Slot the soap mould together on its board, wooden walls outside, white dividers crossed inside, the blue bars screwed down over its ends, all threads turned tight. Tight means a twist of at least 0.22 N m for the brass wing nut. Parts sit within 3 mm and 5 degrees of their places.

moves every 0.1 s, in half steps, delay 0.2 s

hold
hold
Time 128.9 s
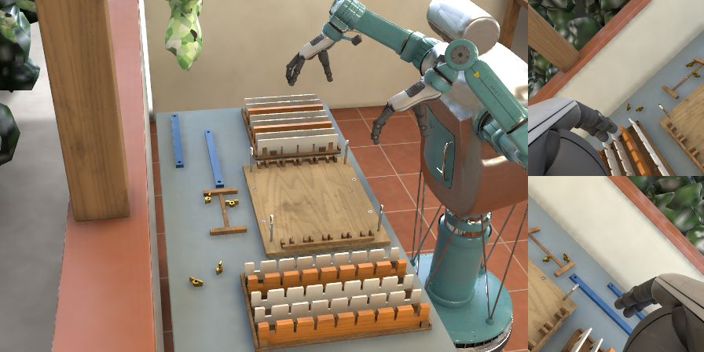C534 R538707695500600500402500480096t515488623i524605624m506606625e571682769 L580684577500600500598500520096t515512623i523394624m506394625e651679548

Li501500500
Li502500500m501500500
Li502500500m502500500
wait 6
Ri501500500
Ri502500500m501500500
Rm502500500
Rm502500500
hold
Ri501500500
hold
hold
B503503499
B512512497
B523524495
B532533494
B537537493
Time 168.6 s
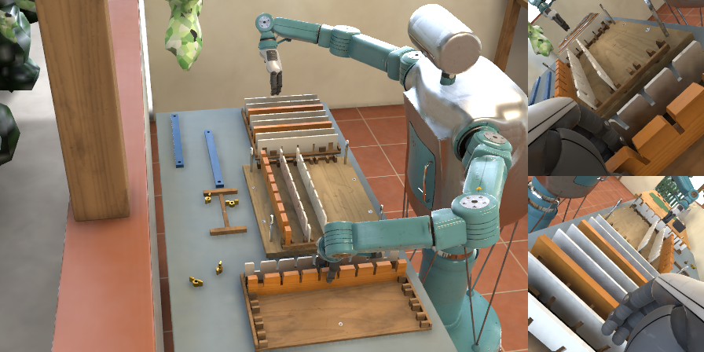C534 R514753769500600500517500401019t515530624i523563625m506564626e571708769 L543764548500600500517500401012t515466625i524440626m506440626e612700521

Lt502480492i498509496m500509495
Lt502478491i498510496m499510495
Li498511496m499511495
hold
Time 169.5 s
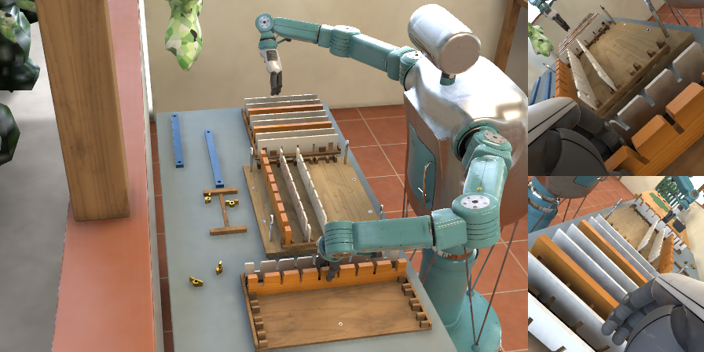C534 R514753769500600500517500401019t515530624i523563625m506564626e571708769 L543763548500600500517500401008t515464624i524441625m506440625e612700521

L498414510500494500500
L497412522500486500500e508466500
L496424538500478500500
L495440554500470498500
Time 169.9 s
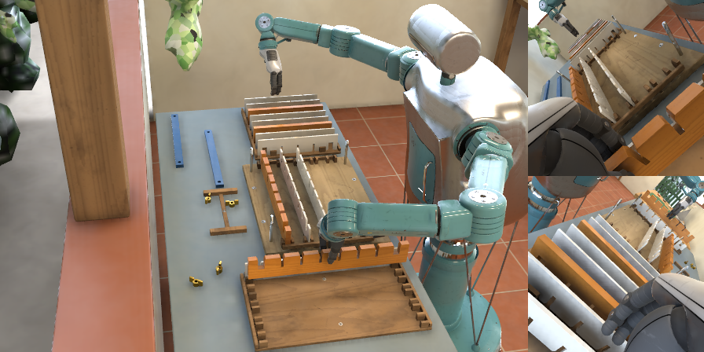C534 R514753769500600500517500401019t515530624i523563625m506564626e571708769 L542746550500600500521500402008t515464624i524441625m506440625e614695521

L498460567500464498500
L501474574500462500500
L506486579502462500500
L509494582502462498500
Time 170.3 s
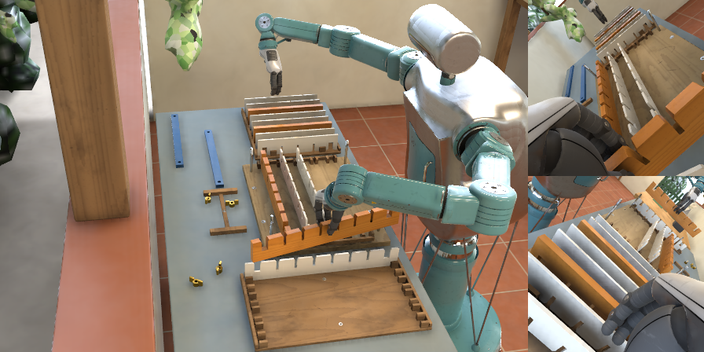C534 R514753769500600500517500401019t515530624i523563625m506564626e571708769 L542737561501600500541499409008t515464624i524441625m506440625e616692520

L511500584502460498500e501480504
L511500584502460500500e494472509
L513498584502462500500e487464514
L515498583502462500500e477456522
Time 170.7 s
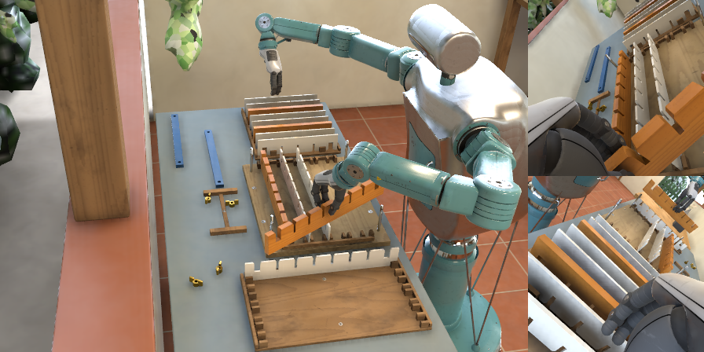C534 R514753769500600500517500401019t515530624i523563625m506564626e571708769 L544736579501600500565499424008t515464624i524441625m506440625e618689521

L519500582502460498500
L524498579502460498500
L529498578502460498500
L530498580502460500500
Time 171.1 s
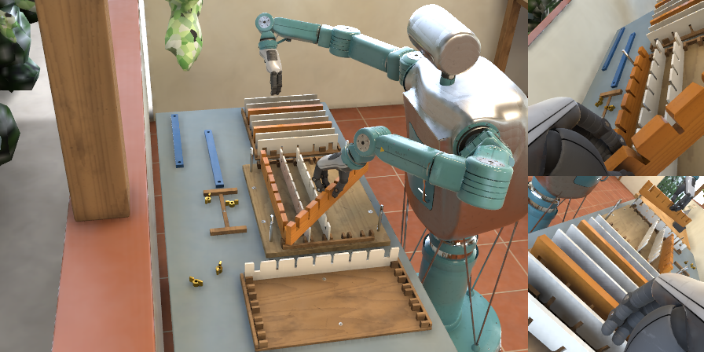C534 R514753769500600500517500401019t515530624i523563625m506564626e571708769 L547736596501600501584500445008t515464624i524441625m506440625e613680525

L530500580502460500500
L530500580504460501500e440444579
L530500578504460499500e442444592
L530498578502462498500e445446607
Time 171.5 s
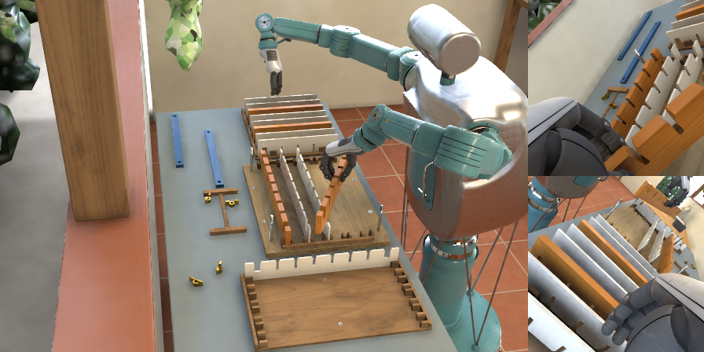C534 R514753769500600500517500401019t515530624i523563625m506564626e571708769 L553736613500600502596500471008t515464624i524441625m506440625e603669536

L531500576502462498500e453452617
L533506575502462500500
L532522562500466500500e456486611
L528536549500472500500e448516589
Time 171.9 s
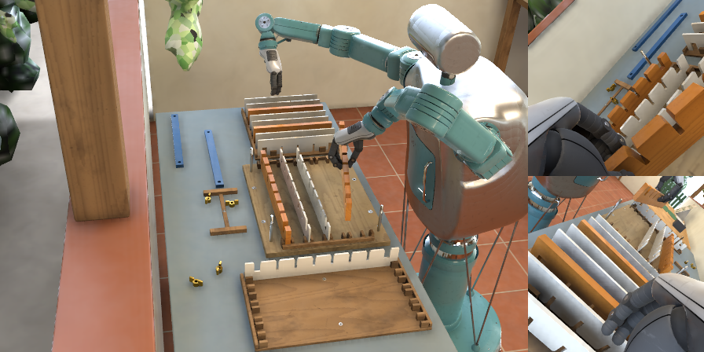C534 R514753769500600500517500401019t515530624i523563625m506564626e571708769 L560736629500600503600500499008t515464624i524441625m506440625e591657558

L518554530502482498500e450534563
L509562514502492500500
L503554505
L502538500
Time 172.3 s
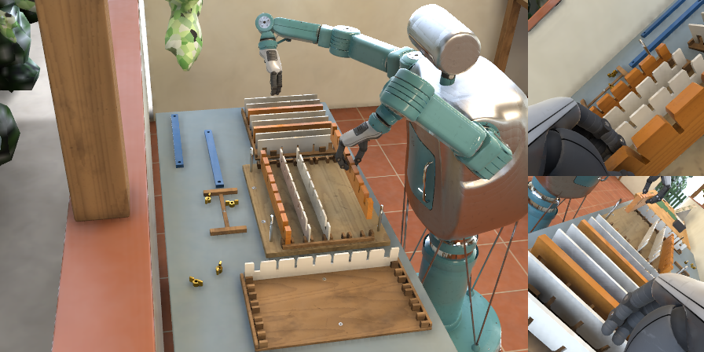C534 R514753769500600500517500401019t515530624i523563625m506564626e571708769 L565745638499600503599500516008t515464624i524441625m506440625e581658578

L500518500
hold
hold
L500502500500498498500
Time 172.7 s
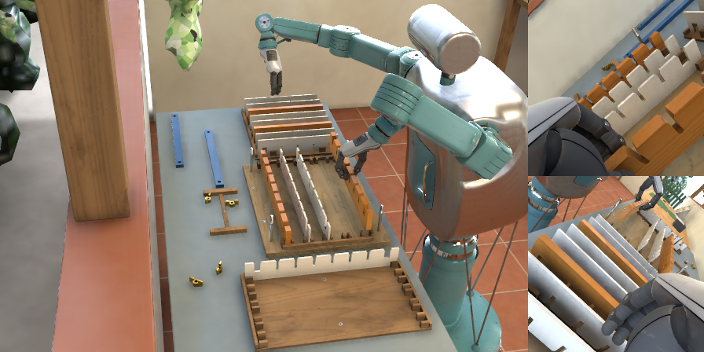C534 R514753769500600500517500401019t515530624i523563625m506564626e571708769 L565752638499600503599500516008t515464624i524441625m506440625e576663582

L498508500
L498514500498500498500
L498518500498500498500t503480493
L500520500
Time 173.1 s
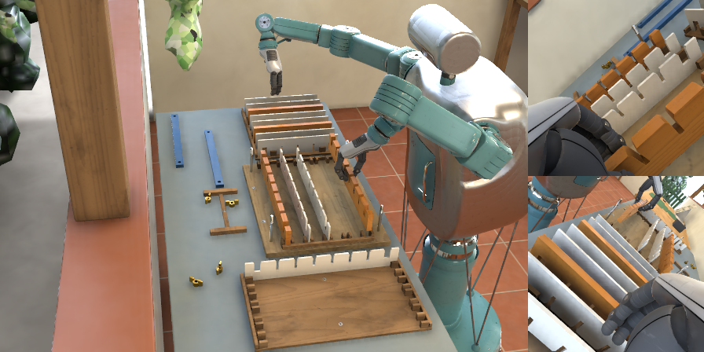C534 R514753769500600500517500401019t515530624i523563625m506564626e571708769 L565753638500600504599499517008t515464624i524441625m506440625e576664582

L500522498
L500520498
L501514496e490520498
L501508494e490522490
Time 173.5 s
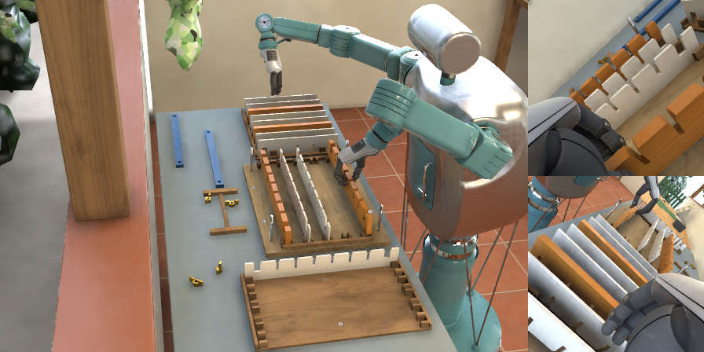C534 R514753769500600500517500401019t515530624i523563625m506564626e571708769 L565758638501600503599499517008t515464624i524441625m506441625e574667584

L501506494498500500500e490522490
L500506498496500499500
L500510502494500499500
L500508502
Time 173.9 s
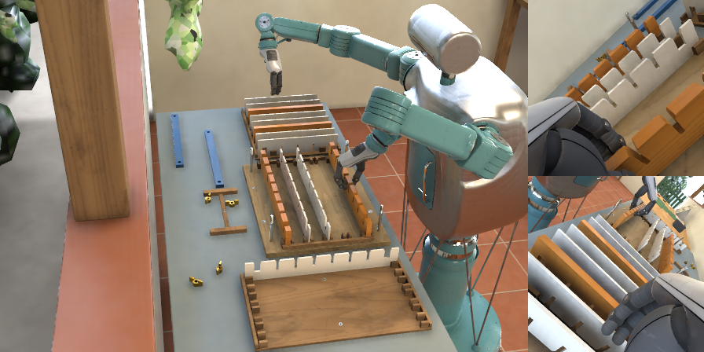C534 R514753769500600500517500401019t515530624i523563625m506564626e571708769 L565760638501600502599499517008t516464624i524441625m506441625e571672583

L500504502
L500502502
hold
hold
Lt501489497i499505499m500506498
